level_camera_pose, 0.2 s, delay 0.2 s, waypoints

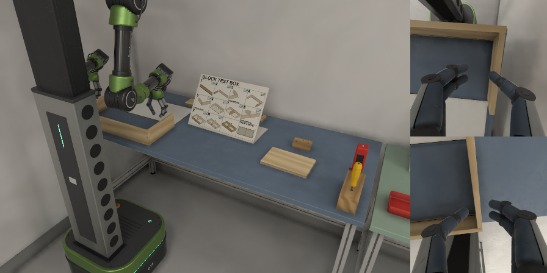R -254 762 1558, 6 100 -3, 87 -7 -49, 36, tips 0 -27 146, 12 26 147, -12 26 147. L -668 760 1792, -7 96 -26, -86 7 50, 35, tips 0 27 146, 12 -26 147, -12 -26 146. Base. Camera 905, 0 50 86, 100 1 0
R437690639506600497587493451036t500500500i500500500m500500500 L333690698493596474414507550035t500500500i500500500m500500500 B500500500

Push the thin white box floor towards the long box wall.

R437691639506600497586493450036 L333690698492596474414507551101t500537503i500463503m500463503
